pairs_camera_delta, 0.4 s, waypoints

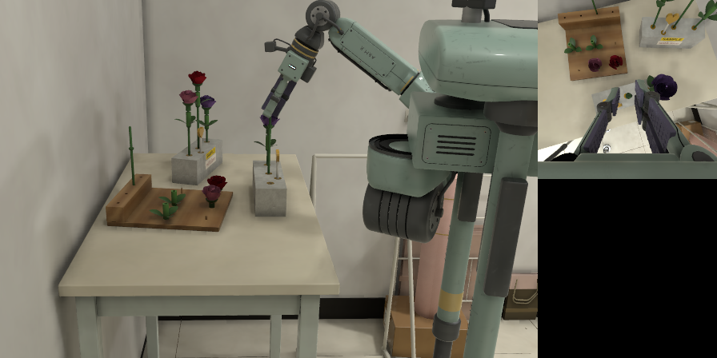R 6 -169 1414, -47 79 39, 22 -32 92, 24. Base. Camera 531, 2 -95 -32

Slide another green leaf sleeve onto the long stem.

position x=-41 y=-3 z=+8 rotation rx=+0.0 ry=+0.7 rz=+0.2 | base forward=+0 left=+0 turn_left=+0.0
